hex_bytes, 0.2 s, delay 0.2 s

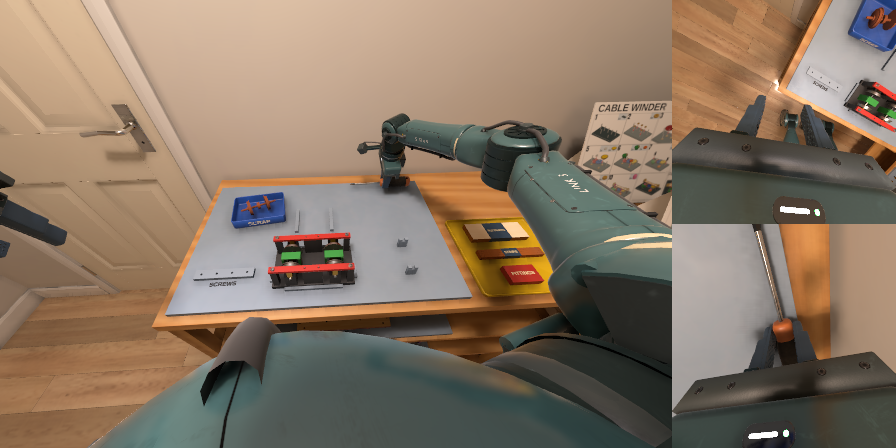R 166 458 629, 4 97 25, -4 -25 97, 26. L -389 218 175, -8 97 24, 95 0 32, 50. Base. Head -18 47. Camera 496, 0 73 68, 100 0 0

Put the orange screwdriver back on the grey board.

80B7F5835800800800FDC8008008008008008008B6800800800800800
